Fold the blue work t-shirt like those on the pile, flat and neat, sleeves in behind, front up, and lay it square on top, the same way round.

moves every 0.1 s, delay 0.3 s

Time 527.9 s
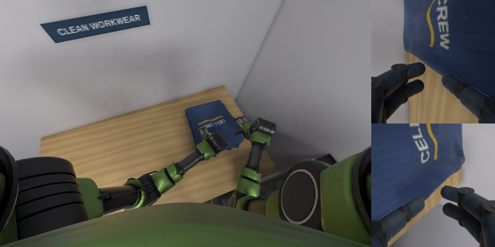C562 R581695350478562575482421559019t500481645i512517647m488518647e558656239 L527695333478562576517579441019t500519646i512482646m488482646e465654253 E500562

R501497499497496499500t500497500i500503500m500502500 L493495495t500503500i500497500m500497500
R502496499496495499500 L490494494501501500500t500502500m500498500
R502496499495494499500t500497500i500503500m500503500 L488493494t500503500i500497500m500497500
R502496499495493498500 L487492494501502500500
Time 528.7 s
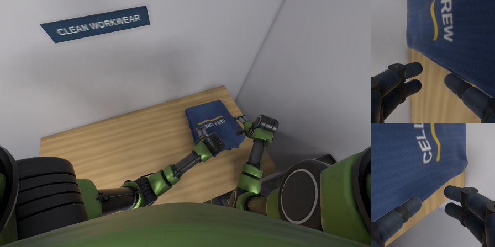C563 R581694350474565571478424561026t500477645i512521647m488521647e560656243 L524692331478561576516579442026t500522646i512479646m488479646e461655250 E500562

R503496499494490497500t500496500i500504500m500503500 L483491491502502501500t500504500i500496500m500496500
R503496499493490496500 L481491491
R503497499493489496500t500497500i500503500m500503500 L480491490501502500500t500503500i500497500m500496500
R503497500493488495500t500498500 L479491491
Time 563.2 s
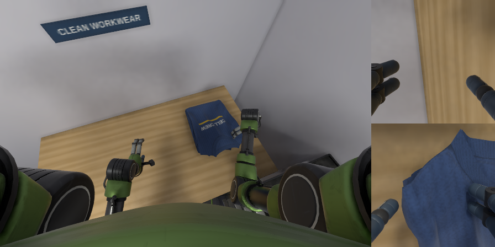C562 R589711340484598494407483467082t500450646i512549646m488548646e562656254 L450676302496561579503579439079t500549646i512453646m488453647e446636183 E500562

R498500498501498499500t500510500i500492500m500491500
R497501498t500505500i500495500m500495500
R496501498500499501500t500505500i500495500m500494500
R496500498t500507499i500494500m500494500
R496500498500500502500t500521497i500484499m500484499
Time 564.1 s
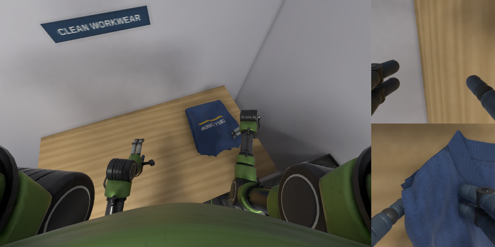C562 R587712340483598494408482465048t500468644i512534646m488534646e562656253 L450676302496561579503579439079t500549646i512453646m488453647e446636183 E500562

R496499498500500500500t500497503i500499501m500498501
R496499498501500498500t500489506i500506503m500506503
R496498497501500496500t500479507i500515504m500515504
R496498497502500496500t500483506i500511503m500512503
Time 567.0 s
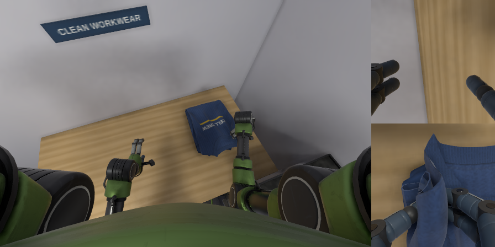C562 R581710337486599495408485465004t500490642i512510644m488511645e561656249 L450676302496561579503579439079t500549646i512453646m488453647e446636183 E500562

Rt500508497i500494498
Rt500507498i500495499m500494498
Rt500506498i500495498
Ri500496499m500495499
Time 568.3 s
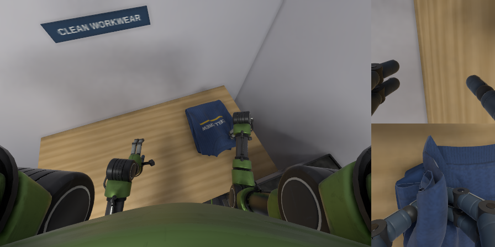C562 R580710337487599495407486465007t500488644i512512646m488511646e561656248 L450676302496561579503579439079t500549646i512453646m488453647e446636183 E500562

R504499501t500495500i500505500m500505500
R504499501501500498500t500495500i500506500m500505500
R504500501m500504500
R504500501t500495500i500506500m500506500
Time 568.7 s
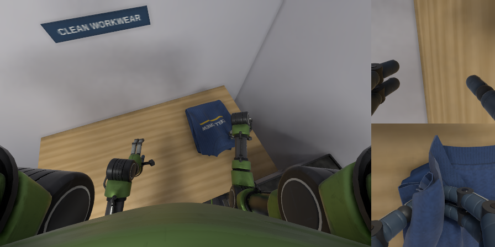C562 R581710337492600497407491465020t500481646i512518647m488518647e560656247 L450676302496561579503579439079t500549646i512453646m488453647e446636183 E500562

R504500501t500496500
R504499501t500494500i500506500m500506500
R504499501i500504500
R504499501t500494500i500506500m500506500
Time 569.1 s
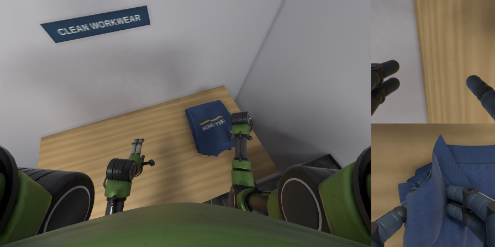C562 R582710338493600497407493465029t500476646i512523647m488522647e560656247 L450676302496561579503579439079t500549646i512453646m488453647e446636183 E500562

R504499501i500504500m500504500
R504499501t500494500i500506500m500506500
R504499501t500496500i500504500
R504499501t500494500i500506500m500507500
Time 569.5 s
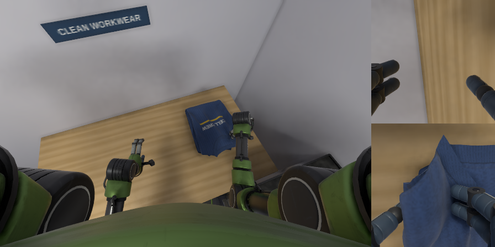C562 R584710338493600497407493465042t500470646i512529647m488529647e561656248 L450676302496561579503579439079t500549646i512453646m488453647e446636183 E500562

R504500501t500496500m500504500
R504500501t500494500i500507500m500507500
R504500501i500504500m500504500
R504499501500500499500t500494500i500507500m500507500
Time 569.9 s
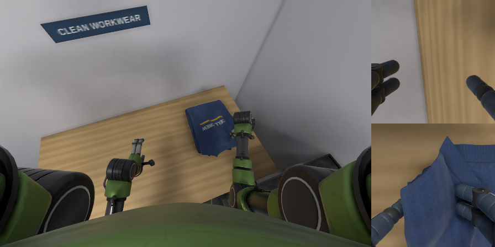C562 R585710339493600497407493465054t500464646i512535647m488535647e561656248 L450676302496561579503579439079t500549646i512453646m488453647e446636183 E500562

R504499501t500495500
hold
hold
hold
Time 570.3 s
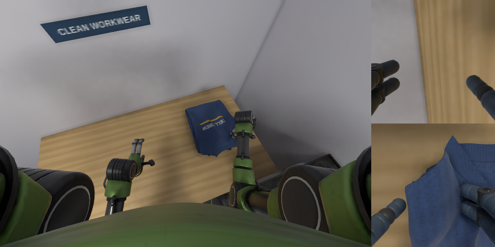C562 R587710339494600498407493465065t500458646i512541647m488541647e561656249 L450676302496561579503579439079t500549646i512453646m488453647e446636183 E500562

R500499499
R499495499501501499500
R499490499t500499500m500501500
R499486499501501499500
R499484499501501499500t500498500i500502500m500502500
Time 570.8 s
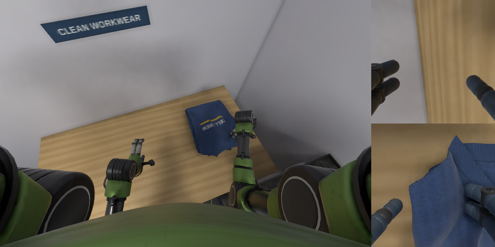C562 R587709340494600497407494465072t500455646i512544647m488544647e561656250 L450676302496561579503579439079t500549646i512453646m488453647e446636183 E500562

R498484499t500499500
R497485500501501498500t500497500i500503500m500503500
R495487500t500498500
R491489500500501498500t500496500i500504500m500504500
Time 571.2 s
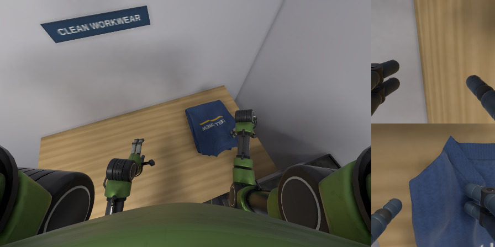C562 R587706339496600499406495466074t500454646i512545647m488545647e561656249 L450676302496561579503579439079t500549646i512453646m488453647e446636183 E500562

R485490499500501498500
R479491499t500496500i500504500m500504500
R473492498501501498500t500495500i500505500m500505500
R469494497
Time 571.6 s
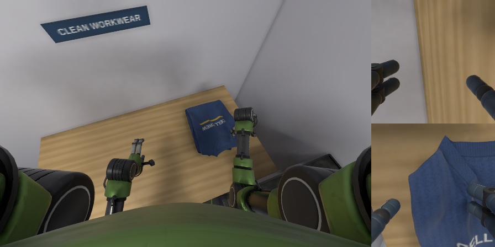C562 R586701339497600500406497467079t500451646i512548647m488548647e561656249 L450676302496561579503579439079t500549646i512453646m488453647e446636183 E500562

R468495497t500495500i500505500m500505500
R468496497500501500500t500496500i500505500m500505500
R469498497t500495500i500505500m500505500
R470500498500501500500t500495500i500505500m500505500
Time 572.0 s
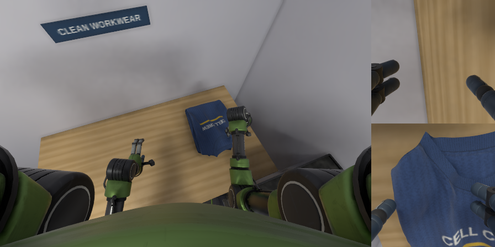C562 R577698339500600500405500468089t500446646i512553647m488553647e560656248 L450676302496561579503579439079t500549646i512453646m488453647e446636183 E500562

R470501498500501500500t500495500i500505500m500504500
R471502497t500495500i500505500m500505500
R472502497
R474502497t500496500i500504500m500505500
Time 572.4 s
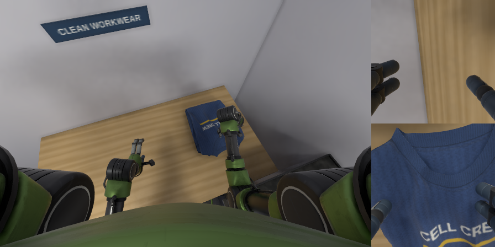C562 R566698338500600501405501469100t500441646i512558647m488558647e559656248 L450676302496561579503579439079t500549646i512453646m488453647e446636183 E500562

R476503498500501501500
R478504498t500497500i500504500m500504500
R481505498
R484506498t500497500i500503500m500502500
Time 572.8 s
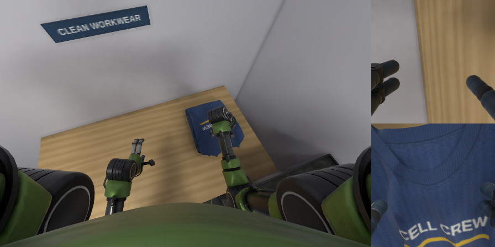C562 R557698337501600501405501469111t500435646i512563647m488563647e559656249 L450676302496561579503579439079t500549646i512453646m488453647e446636183 E500562

R487508498
R490509498
R493507499
hold
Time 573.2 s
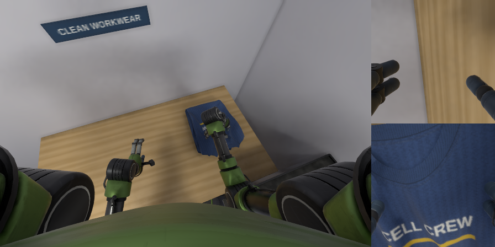C562 R550700337500600500405500470118t500432646i512567647m488567647e558656250 L450676302496561579503579439079t500549646i512453646m488453647e446636183 E500562

hold
hold
R501500499t500498500i500502500m500502500
R501501499
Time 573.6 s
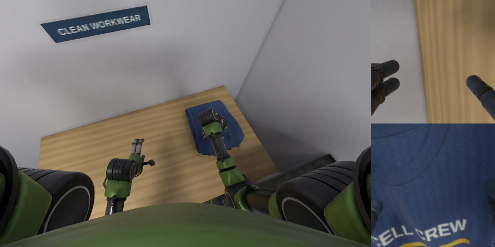C562 R547703336500600500405500470121t500430646i512569647m488568647e558656250 L450676302496561579503579439079t500549646i512453646m488453647e446636183 E500562

R501502499t500497500i500503500m500504500
R501504499
R501505499t500497500i500503500m500503500
R502506499499500501500
R502506500m500501500
R502506500
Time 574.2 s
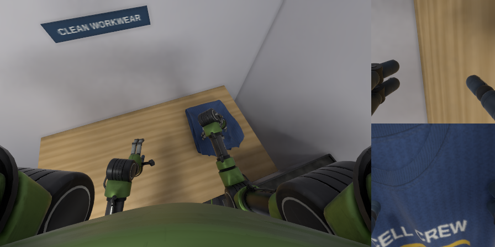C562 R547703336500600500405500470126t500427646i512572647m488572647e558656250 L450676302496561579503579439079t500549646i512453646m488453647e446636183 E500562

R501506500500499501500
R501507499
R501507498500500501500
R501507498
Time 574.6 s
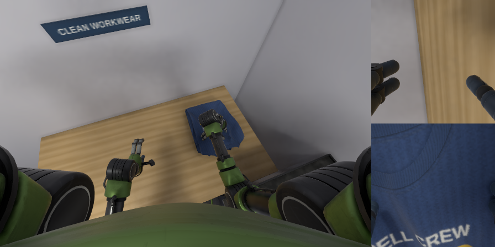C562 R548705336499600499405499470126t500425646i512574647m488574647e558656250 L450676302496561579503579439079t500549646i512453646m488453647e446636183 E500562

R501506499
R501505500
R501504500
R500503499
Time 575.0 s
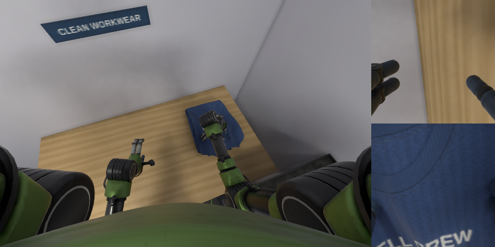C562 R548708336498600499405498470126t500425646i512574647m488574647e558656249 L450676302496561579503579439079t500549646i512453646m488453647e446636183 E500562

R500502499
hold
hold
hold
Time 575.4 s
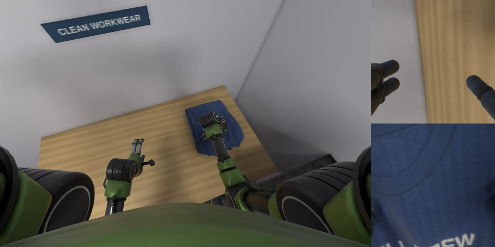C562 R548709336498600499405498470126t500425646i512574647m488574647e558656249 L450676302496561579503579439079t500549646i512453646m488453647e446636183 E500562

R499500499i500499500
R498500499500500501500
R497500498
R497499498
R496499497i500500499
R495500497
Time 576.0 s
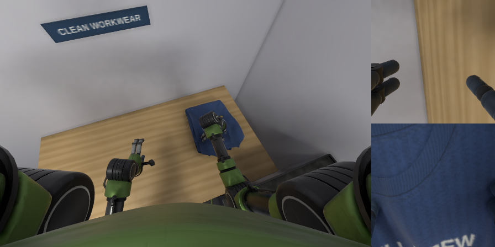C562 R548710336498600499405498470126t500425646i512574647m488574647e558656249 L450676302496561579503579439079t500549646i512453646m488453647e446636183 E500562

R495500497
R495500498i500502500
R495500498
R495500498
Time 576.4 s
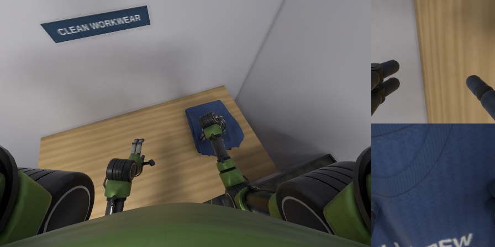C562 R546710336497600499405497470126t500425646i512573646m488574647e558656249 L450676302496561579503579439079t500549646i512453646m488453647e446636183 E500562

R496500498
R497499498m500501500
hold
hold
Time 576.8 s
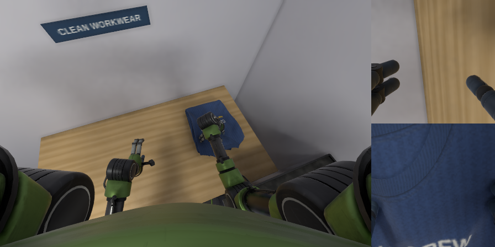C562 R545710335497600499405497470126t500425646i512574646m488573647e558656249 L450676302496561579503579439079t500549646i512453646m488453647e446636183 E500562

Rm500501499
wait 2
R500496499m500502499
R499492499500500499500
R499488499
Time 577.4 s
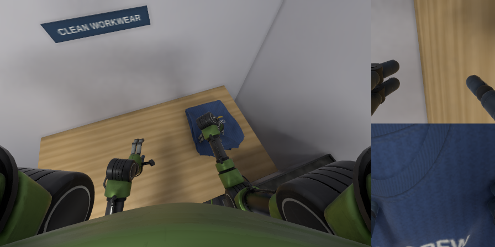C562 R544710335497600499405497470126t500425646i512574647m488573647e558656249 L450676302496561579503579439079t500549646i512453646m488453647e446636183 E500562

R499486499
R499485499500500499500m500500501
R499484499
R497484498
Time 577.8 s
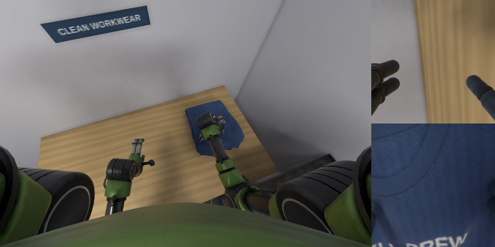C562 R544708334498600499405497470126t500425646i512574647m488574646e558656249 L450676302496561579503579439079t500549646i512453646m488453647e446636183 E500562

R496485497500500499500m500499500
R493486496
R490486495
R487487493500500499500
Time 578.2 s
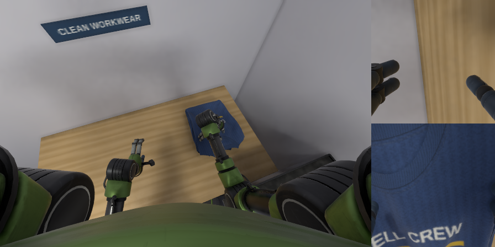C562 R543702334498600499405498470126t500425646i512574647m488575647e558656249 L450676302496561579503579439079t500549646i512453646m488453647e446636183 E500562

R485488492
R483490491
R482491491
R482492491
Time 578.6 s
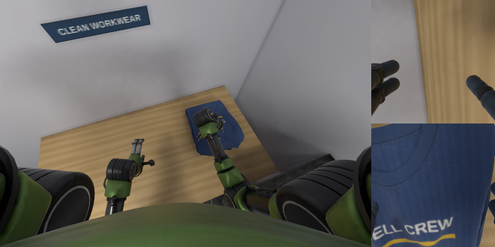C562 R540698333500600500405499470126t500425646i512574647m488574647e557656250 L450676302496561579503579439079t500549646i512453646m488453647e446636183 E500562

R483494491
R484495491
R486497492500500500500
R491498495
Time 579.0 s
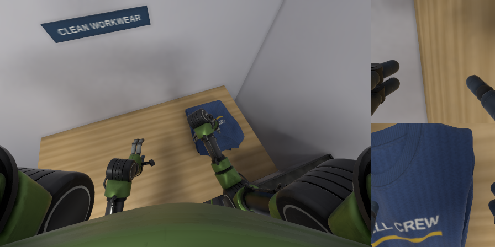C562 R534694330500600500405500470126t500425646i512574647m488574647e557656250 L450676302496561579503579439079t500549646i512453646m488453647e446636183 E500562

hold
hold
hold
R500501499500500499500
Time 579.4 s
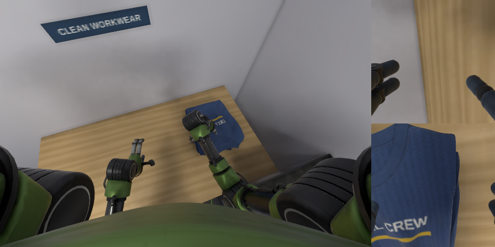C562 R529693327500600500405500470126t500425646i512574647m488574647e556656250 L450676302496561579503579439079t500549646i512453646m488453647e446636183 E500562

R500502498501500498500
R500503498
R500504498501499497500
R500504498501499497500
R500505497501500496500
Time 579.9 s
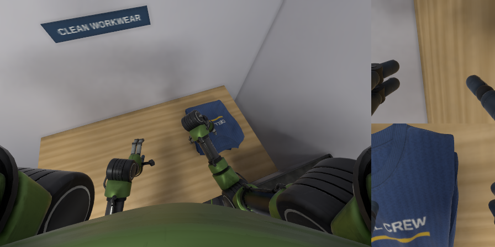C562 R529693327501600500405501470126t500425646i512574647m488574647e556656250 L450676302496561579503579439079t500549646i512453646m488453647e446636183 E500562

R500506497501500497500
R500506497501500497500
R500507498502500496500
R500507498502500496500
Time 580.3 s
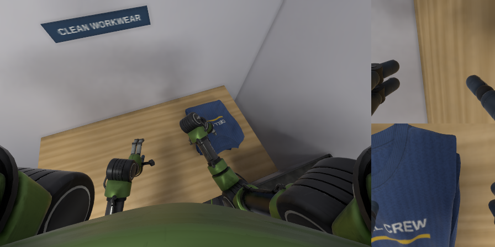C562 R529695326505600501405505469126t500425646i512574647m488574647e556656250 L450676302496561579503579439079t500549646i512453646m488453647e446636183 E500562

R500508498501500496500
R500508498501500496500
R500509498501500496500
R500509499501500497500
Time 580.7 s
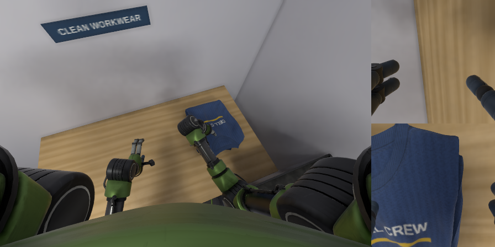C562 R529697326509600503405510469126t500425646i512574647m488574647e556656249 L450676302496561579503579439079t500549646i512453646m488453647e446636183 E500562

R500509499501500497500
R500510499502500496500
R500511499502500496500
R500512500501500496500
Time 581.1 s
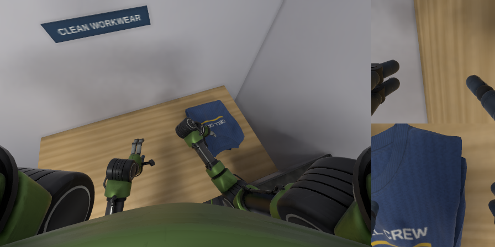C562 R529700325514599504406514470126t500425646i512574647m488574647e556656249 L450676302496561579503579439079t500549646i512453646m488453647e446636183 E500562

R500511500501500497500
R501511500501500497500
R501511500
R502510500
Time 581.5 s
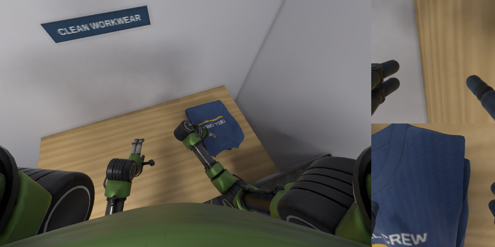C562 R529704325518598506407519470126t500425646i512574647m488574647e555656249 L450676302496561579503579439079t500549646i512453646m488453647e446636183 E500562

R505509501
R510508503
R512505504
R513502504
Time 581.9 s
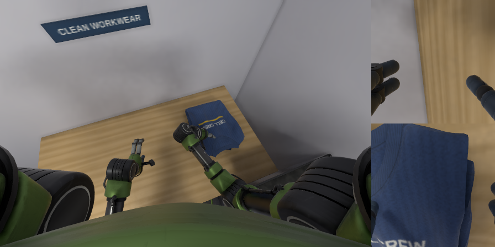C562 R529708326521598507407522470126t500425646i512574647m488574647e555656250 L450676302496561579503579439079t500549646i512453646m488453647e446636183 E500562

R512500504
R512500503
R511499503
R511499503i500499500
